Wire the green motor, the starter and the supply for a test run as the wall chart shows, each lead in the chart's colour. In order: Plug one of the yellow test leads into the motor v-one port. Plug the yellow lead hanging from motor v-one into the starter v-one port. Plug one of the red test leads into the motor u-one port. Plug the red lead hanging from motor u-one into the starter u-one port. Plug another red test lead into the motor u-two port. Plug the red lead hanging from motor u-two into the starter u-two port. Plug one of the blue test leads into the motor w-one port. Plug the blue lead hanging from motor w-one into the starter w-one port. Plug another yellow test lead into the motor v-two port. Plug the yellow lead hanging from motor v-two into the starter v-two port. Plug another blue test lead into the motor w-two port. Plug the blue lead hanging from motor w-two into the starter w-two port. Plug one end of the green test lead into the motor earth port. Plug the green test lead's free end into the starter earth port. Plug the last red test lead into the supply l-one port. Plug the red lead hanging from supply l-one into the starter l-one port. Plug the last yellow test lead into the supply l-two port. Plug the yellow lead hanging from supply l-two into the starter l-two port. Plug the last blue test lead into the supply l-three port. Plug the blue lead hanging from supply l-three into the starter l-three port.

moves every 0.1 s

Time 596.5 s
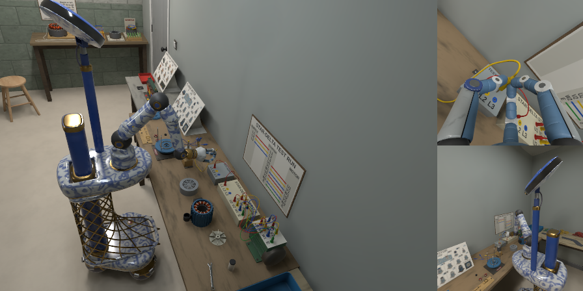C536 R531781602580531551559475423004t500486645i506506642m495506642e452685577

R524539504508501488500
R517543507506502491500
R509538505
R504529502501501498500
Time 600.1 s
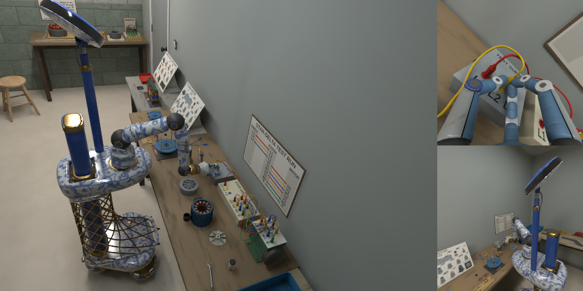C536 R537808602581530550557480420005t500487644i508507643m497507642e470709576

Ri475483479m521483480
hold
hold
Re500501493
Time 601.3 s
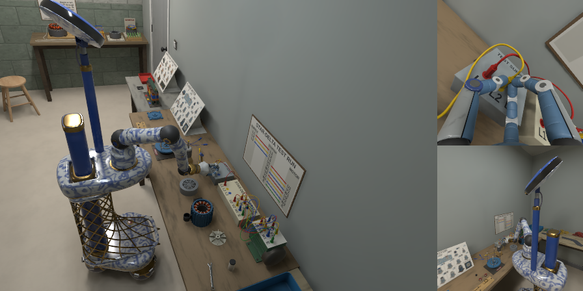C536 R537808602581532549557480420005t500487645i508507643m496507643e466712550

R502495502489498514500t500493502i510503504m487504504
R502494503484498522500t500493502i511503504m487504504
R501493503481498525500t500493502i512503504m490503503
R501493502480498526500t500497501i505502501
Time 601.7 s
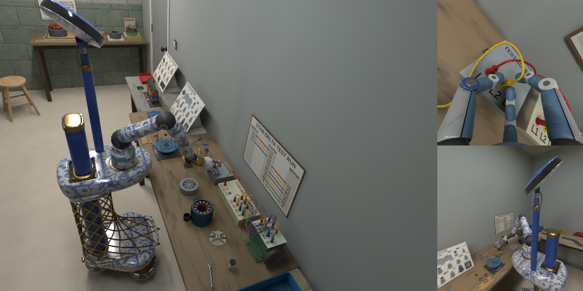C536 R537806603565564541565481426025t500479647i518510647m483510647e460697558

R501493501480498526500t500500499i501501500
R503493501481499526500t500501500
R503493501481498526500t500501500i499500500
R503494501481498526500
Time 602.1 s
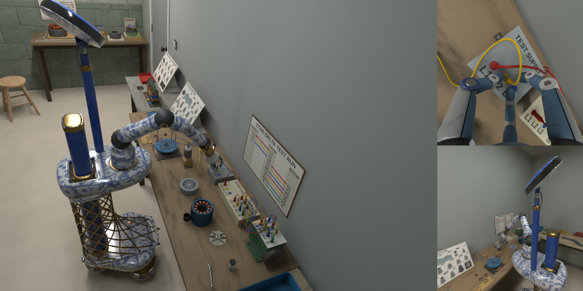C536 R537804603535591522572488432025t500479647i518511647m482510647e458695560

R503494502482497527500
R502495503485498523500
R501497502491499513500
hold
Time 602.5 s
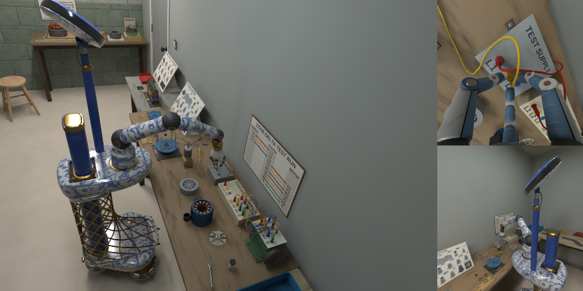C536 R537803603510599506576497435025t500480647i518511647m482510647e465703567

hold
hold
hold
Rt500502500i498499500m502499500
Rt500505500i495497500m505497500
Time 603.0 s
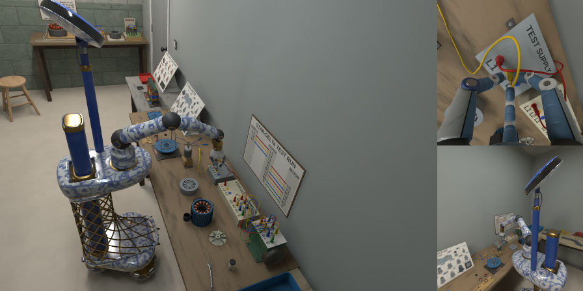C536 R536803603510599506576496435024t500480647i518510647m483510647e466703567

Rt500505500
Rt500505500i495497500m505497500
Rt500505500i495497500m505497500
Rt500502499i498498499m502499499
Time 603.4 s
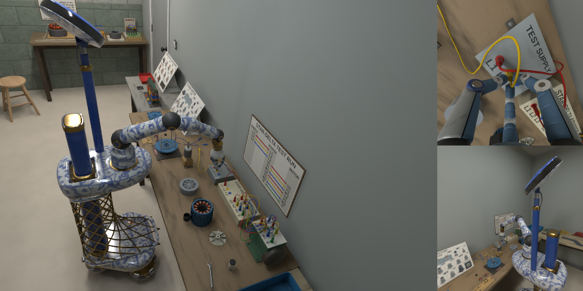C536 R537803603510599506576496435010t500487647i511507647m489506647e466703567

Rt500510496i487493493m512493493
Rt500501500i498499499m502499499
Rt500508497i489494494m510494495
Rt500513492i482489488m516491489
hold
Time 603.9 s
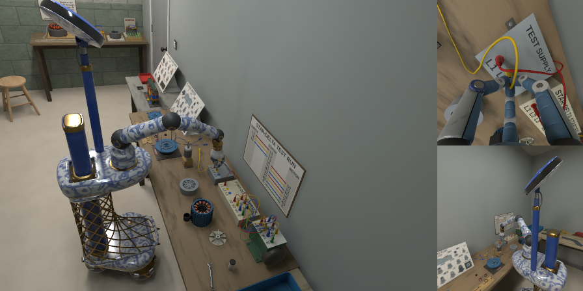C536 R537803603510599506576496435001t500491645i507505645m494504644e466703567

R500500501t500511494i484491490m514492491
R501500501i485491490
R501502501
R501505500t500511494i486492491m512493492
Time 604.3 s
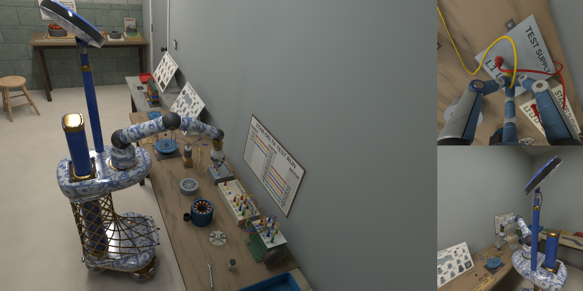C536 R537803604510599506576496435000t500491645i508504645m494503644e466703567

R500509500i485492491
R500512500t500512494i484491490m514492491
R500514500t500513493i483491489m515492490
R500514500
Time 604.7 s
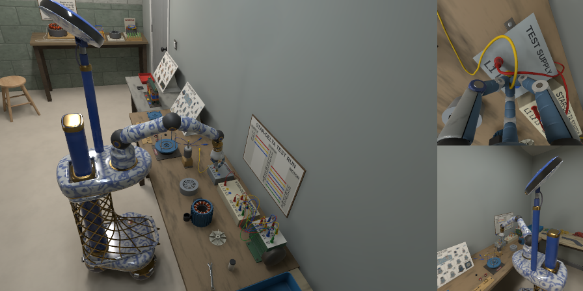C536 R537805604510599506576496435000t500491645i508504645m495503643e467704568

R500514500m514492491
Ri482490488m515491490
R500513501t500515492i480489487m516490489
Rt500515491i479489486m517490488
hold
R501508501t500511494i484492490m512493492
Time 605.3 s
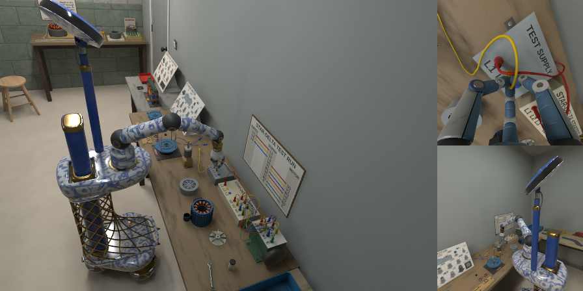C536 R537805604510599506576496435000t500491645i508504645m495503643e467704568

R501501500t500499498i497500497m499501499
R501489500t500488501i509506501m488507503
R500475500500499500500t500487502i512508502m485509504
R496460503499495499500t500488502i512507503m486508503e487482498
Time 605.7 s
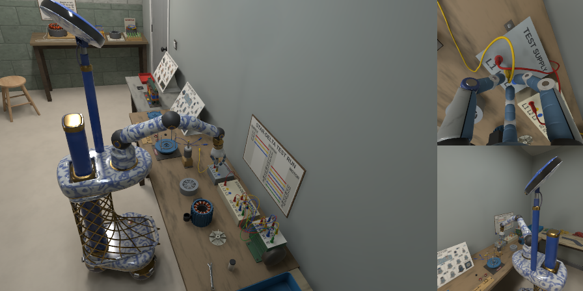C536 R537798604510599506577496436022t500479646i516509646m484509646e465702568

R493453506497489497500t500495501i506504502m493504502e483477500
R491461513494480494500t500499500m498501500e482476504
R489474520492473491500e484478508
R488487523490469490500e486482511
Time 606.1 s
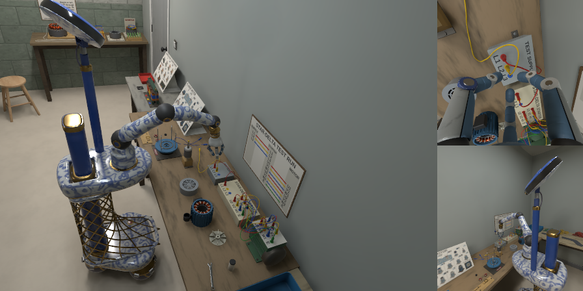C536 R534784609517598502590485458030t500477647i520512647m480511646e458692569

R488493524489468490500e488486512
R488496524488468492500
R488497523488468493500
R488499523488467493500
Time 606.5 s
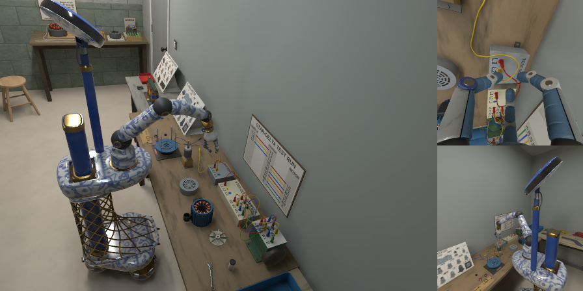C536 R529782618530595496595470507030t500477646i520512647m480511646e453687574

R488500523488468494500
R489501524487468495500
R489502523487468496500e500500508
R489503522487468496500e501501506
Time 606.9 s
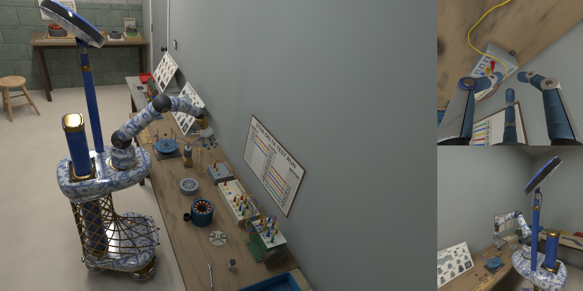C536 R525782630540591496574470560030t500477646i520512647m480511646e452685579

R489503522487468497500
R489503523487468497500
R489504523487468497500
R489504522486468497500
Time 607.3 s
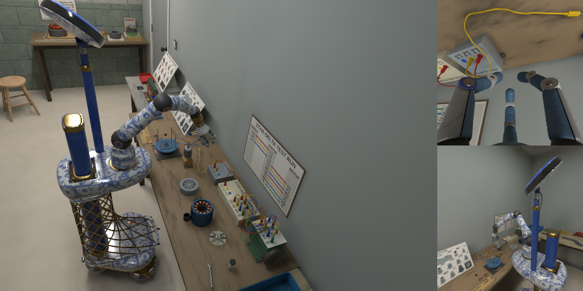C536 R520784639546589498537483591030t500477646i520512647m480511646e452686582

R489505522485468497500
R489505523485469498500e506506508
R489506523485469499500
R490506522485469500500
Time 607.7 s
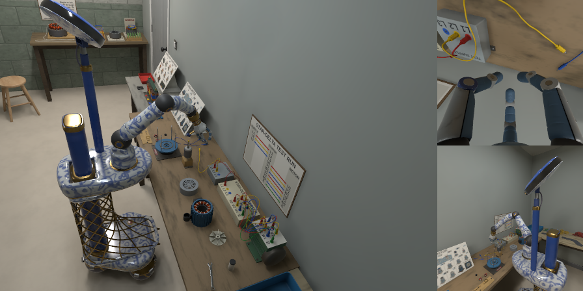C536 R516786648548588500497502600030t500477646i520512647m480511646e454688586

R490507522485469502500
R490507522485469504500
R490508522486469506500
R491509521487469508500e517520506
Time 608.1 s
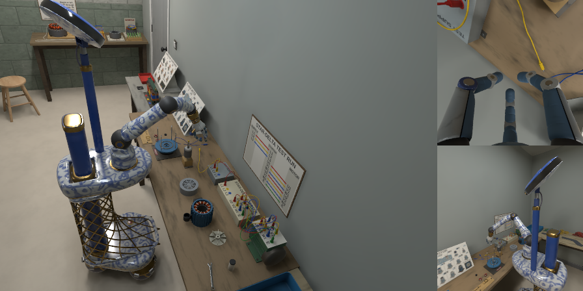C536 R512790658541591502448522583030t500477646i520512647m480511646e458693590

R492510522487469510500e519525506
R493511521489469512500e519528508
R493512521490469513500e518530510
R493512519492469514500e517532511
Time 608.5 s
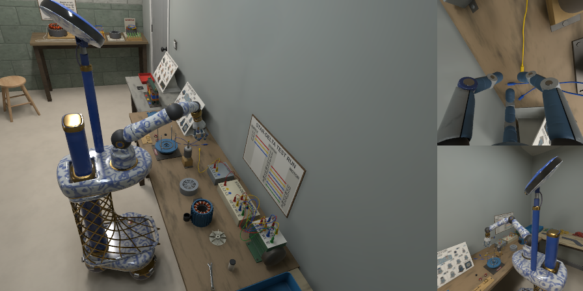C536 R508795667523597501414519547030t500477646i520512647m480511646e466704594

R493514518493468514500e515534513
R495518516495468513500
R496521513497468511500
R498522508498472508500
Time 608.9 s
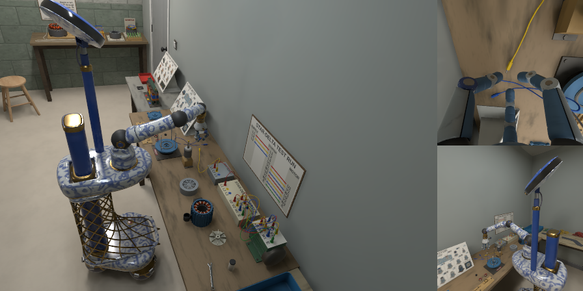C536 R505803673503600501400503503030t500477646i520512647m480511646e472718599

R499520504499478505500
R500513501500487502500
hold
hold
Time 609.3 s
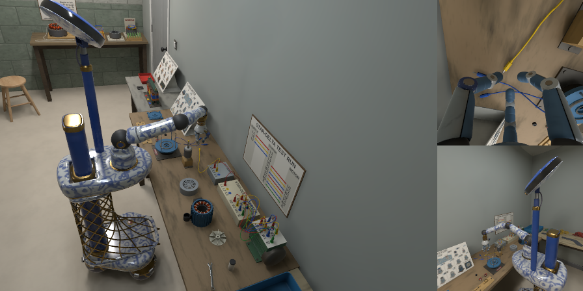C536 R505807674500600500401500487030t500477646i520512647m480511646e473724601

hold
R500511499
R501522498500501500500
R501527497
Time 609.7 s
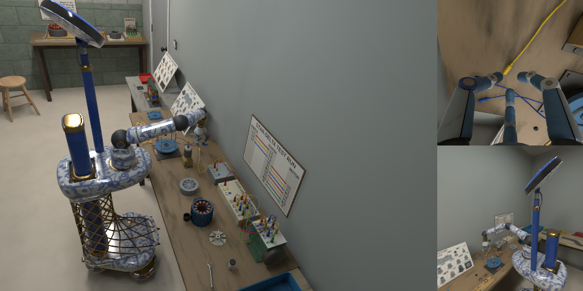C536 R505812673500600500401500487030t500477646i520512647m480511646e474726601

R502527497500502500500e504515501
R501526498500501500500e504517501
R500525499
R500520500
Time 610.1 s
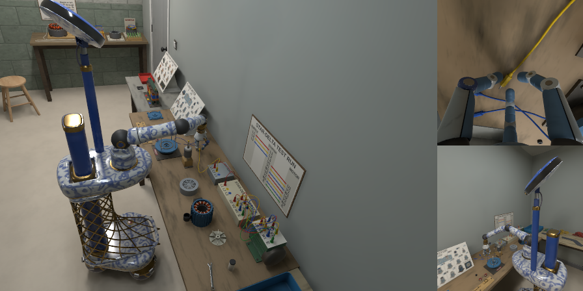C536 R505824672500600500401500488030t500477646i520512647m480511646e475732602

R500515500
R500512500
R500509500
R500509500
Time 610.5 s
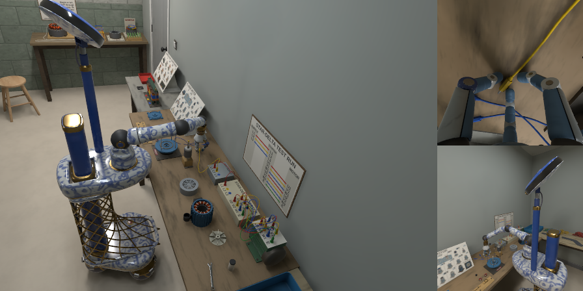C536 R505827672501600500401501488030t500477646i519512646m480511646e475735603

hold
Rt500505498i495497498m505497498
Rt500509497i489493496m511494496
Rt500515494i482489491m518490491
R501508501t500519491i476486485m523486485
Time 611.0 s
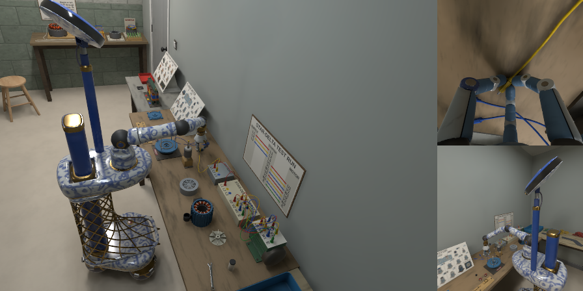C536 R506828672501600500401501488008t500485643i508506641m492506641e475735603

R501507500t500519491i480488485m521487485
R500506500t500516492i484490489m515489489
Rt500514493i487491491m512490491
R499505500t500512495i489492493m510491493
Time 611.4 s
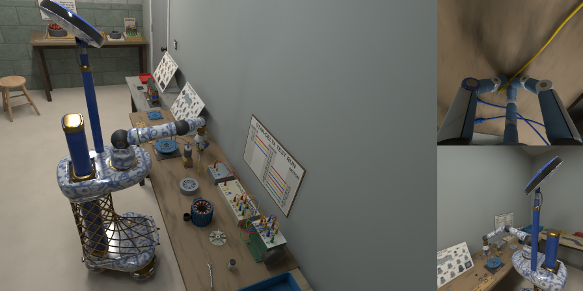C536 R507828672501600500401501488005t500486642i507506640m494506640e475735603

Rt500510496i491493495m508492495
Rt500509497i492494496m507493496
Rt500508498i494494497m505494497
R499505500t500510496i492493495m507493495
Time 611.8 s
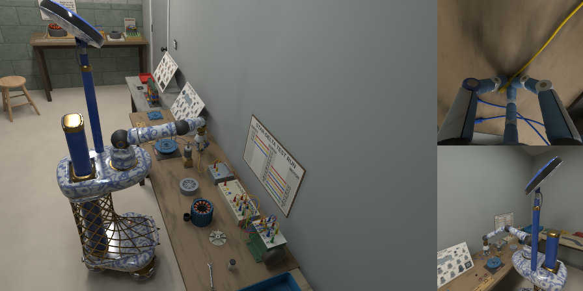C536 R506827672501600500401501488006t500486643i507506642m494507641e475735603

R499500500t500518491i482488487m517487487
R499493500t500522488i478485482m521485483
R499486500t500523487m521485482
R500481500t500518490i484488487m516488487
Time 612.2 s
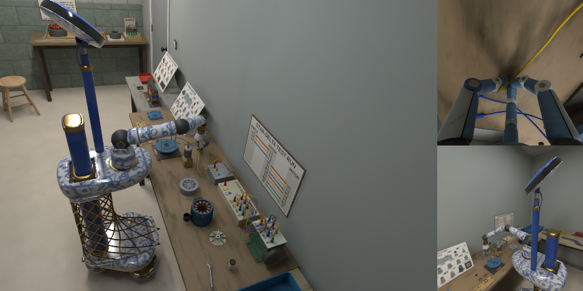C536 R506824672501600500401501488004t500487644i506506641m495507642e475733603

R500479500t500515492i486490490m513489490
R500477500
R499484500
Rt500516492
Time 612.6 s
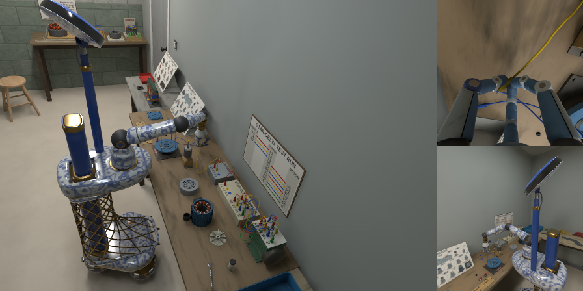C536 R506816673500600500401501488004t500486644i506506642m494506642e474728602

Rm514489489
Ri485489489
Rt500517491
hold
hold
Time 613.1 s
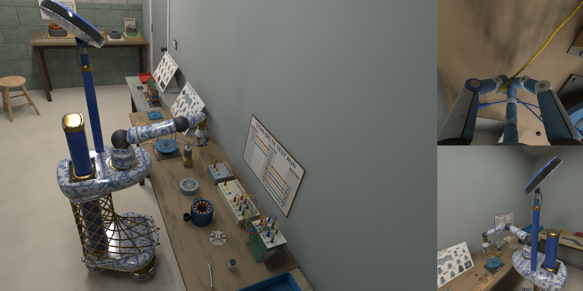C536 R506816673500600500401500488004t500487645i506506642m494507642e474728602

R501500499
Re502504499
hold
R500500500
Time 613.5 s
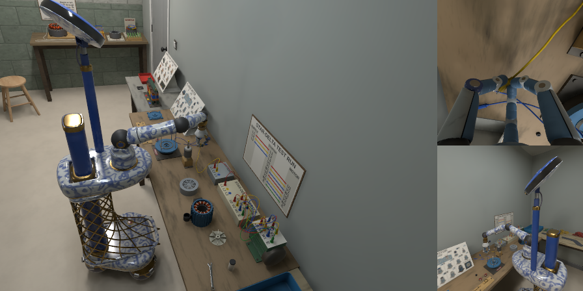C536 R506817672500600500401500488004t500487645i506506642m494507642e475729601

hold
R499493500499503499500t500516491i486489490m514489490
R499480499499507497500m513489490
R498469498498515496500
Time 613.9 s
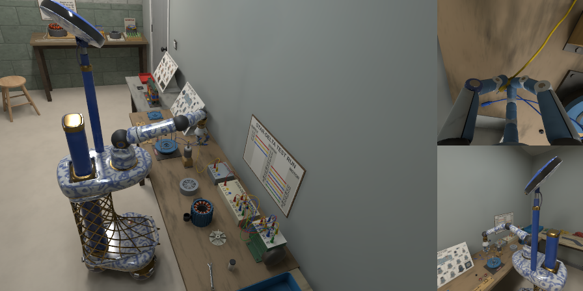C536 R506813672502600499400502493004t500487645i506506642m494507642e474726601

R498465496497525494500i485489489m514488489
R498466496497532493500t500519489i483487486m517487486
R498469495498534492500t500521488i480486484m519486484e488475503
R498470494499533492500t500522487i479486483m520485483
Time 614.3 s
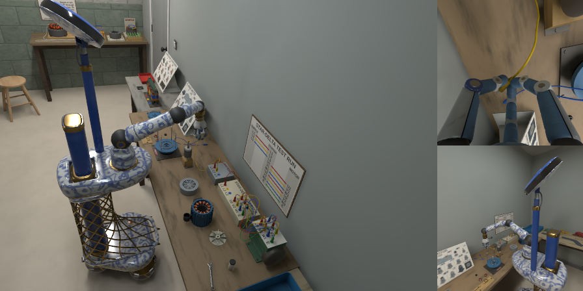C536 R506797670512599492409514540004t500487645i506506642m494507642e469714602

R498471494499533491500
R497472494500534491500
R497473495501533491500
R498473494502533490500
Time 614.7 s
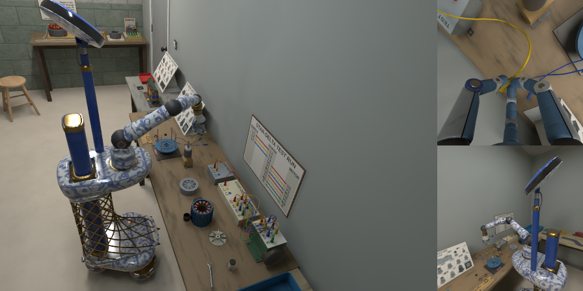C536 R505785668520597485441524577004t500487645i505506642m494507643e463704604

R498472494502533489500e486482505
R498472494503533488500e486483504
R499472493504532488500e485482503
R499472492505531487500e483481501
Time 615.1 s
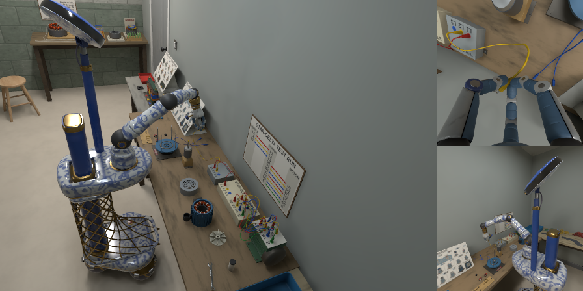C536 R504773665528594479487526596004t500487645i505506642m494507643e456696605

R499472491507531487500e483481499
R500472488508531486500e482480495
R501470486510530486500
R501470484511529486500i480485483
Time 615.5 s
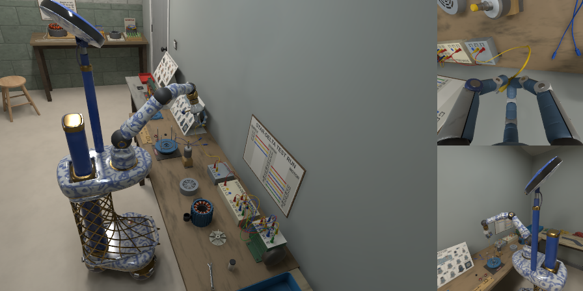C536 R505763660536590476529514595004t500487645i505506642m494507643e449687603

R502470481513529486500
R503469478515528486500
R504469476516527486500
R505469475517526486500
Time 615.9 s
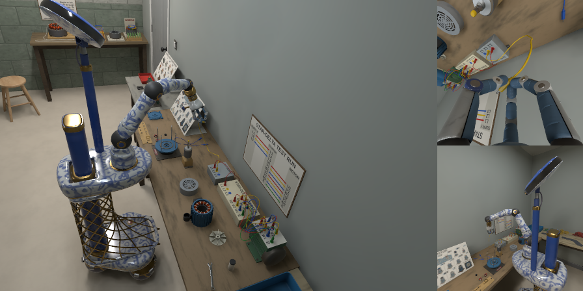C536 R506748650546586479567481572004t500487645i505506642m494507643e438677596

R505469476518526486500
R505469475519526487500
R505469474520525487500
R505471473521524487500
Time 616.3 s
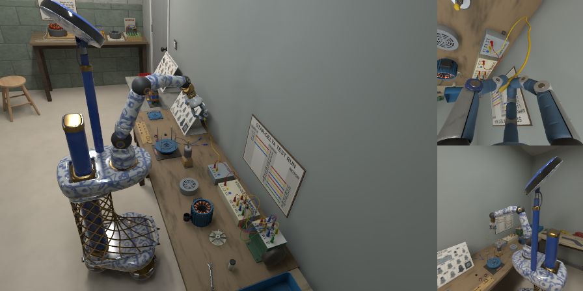C536 R509735640556581484580451534004t500487645i505506642m494507643e424669589

R506472471522523486500
R507475467523521486500
R509479464524519485500
R510483460525516484500
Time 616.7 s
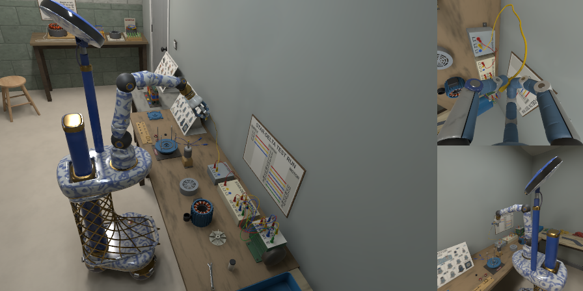C536 R512726628567573490573432495004t500487645i505506642m494507643e406664585

R511487456526514483500
R512490453527512483500
R513493452528510483500
R514496451529508484500
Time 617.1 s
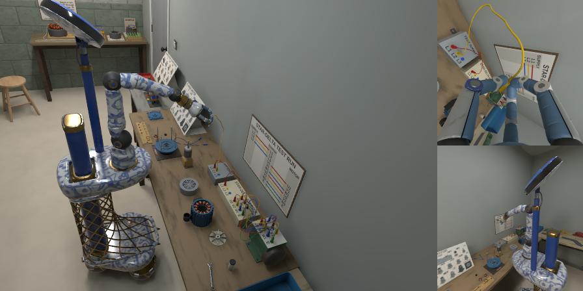C536 R518720607585553503548428450004t500487645i505506642m494506643e390664584

R514500451528506485500
R514508451527504488500
R513517452524502492500
R513526454521499496500
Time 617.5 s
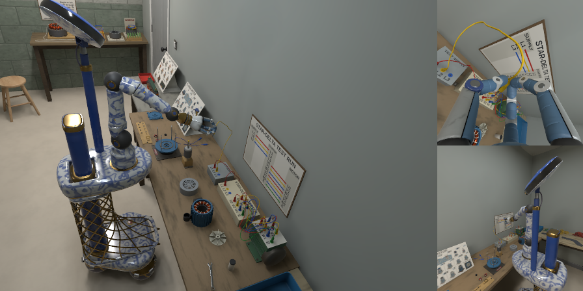C536 R524724586592536515534445424004t500487645i505506642m494506643e392664583

R512534457517498499500
R511540461514497501500t500519489i482487486m518486486
R511541463513497502500t500515493i487490491m513489491
R512542465513497502500t500515492
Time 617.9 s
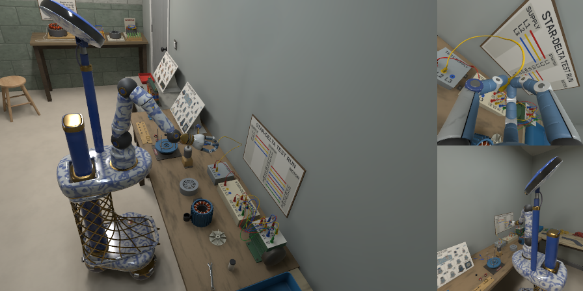C536 R528739571591534525538460416004t500487645i506506643m494506643e411665573

R514545469512498502500
R517547476512498503500
R521550484511499503500e552529473
R524550492510500503500
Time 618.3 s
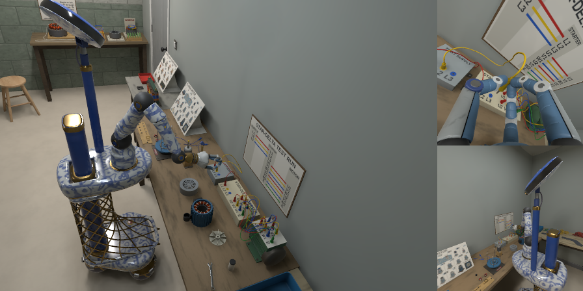C536 R537762560588532534542479412004t500487645i506506643m494506643e433675560

R526550498509500503500t500518489i484488487m516488487
R528549503508500500500t500520488i482487485m518486485
R530548506506499496500t500522486i479485482m521485482
R529547509504499492500
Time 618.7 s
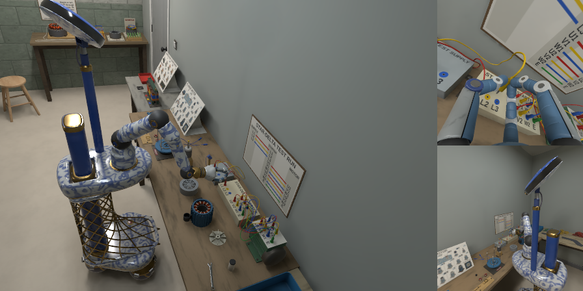C536 R547780561588528538543487411004t500487645i505506643m494506643e452692551

R524548509501500490500t500523486m521485481
R517545507500500492500
R508537504499500496500
R502524502
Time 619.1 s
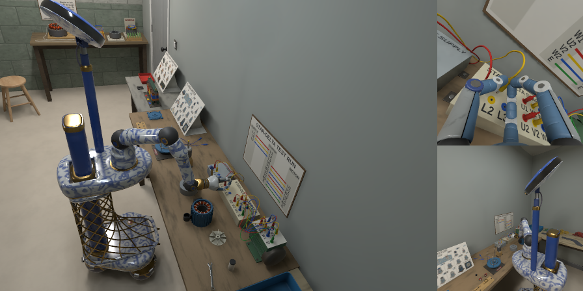C536 R554800564590518540543484411003t500487645i505506643m494507643e465712547

R499511501t500520488i481486484m519486484
R500502500t500515492i486489490m514489490
hold
Rt500516492
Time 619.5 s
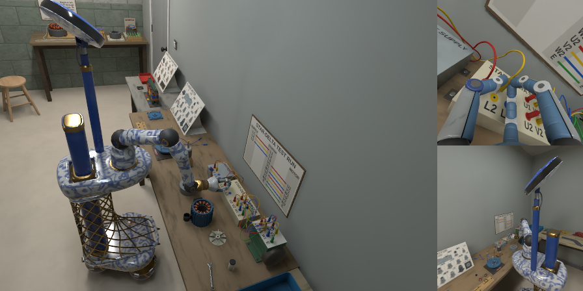C536 R554802564590518539542484411004t500487645i506506643m494506643e466715547

Rm514489489
hold
R500499501t500516491
hold
